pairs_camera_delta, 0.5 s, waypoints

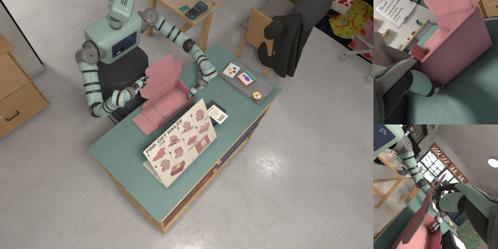R -239 -210 1458, 27 1 96, 58 -80 -16, 0, tips 27 66 80, 24 93 101, 4 34 54. L 31 -175 1673, -18 52 84, 69 -54 49, 4, tips 13 -36 103, 18 -52 104, 4 -53 103. Base. Camera 2239, 5 -46 -89

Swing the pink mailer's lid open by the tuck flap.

R: position x=-25 y=-16 z=+20 rotation rx=+0.4 ry=-2.7 rz=-1.2 thumb thumb_x=+0 thumb_y=+0 thumb_z=+0 index index_x=+1 index_y=-1 index_z=+1 middle middle_x=+0 middle_y=-1 middle_z=+0 | L: position x=+1 y=+1 z=+3 rotation rx=+0.1 ry=-0.3 rz=+0.0 grip=-4 thumb thumb_x=+4 thumb_y=-24 thumb_z=-14 index index_x=-1 index_y=+15 index_z=-6 middle middle_x=+0 middle_y=+6 middle_z=-3 | base forward=+0 left=+0 turn_left=+0.0
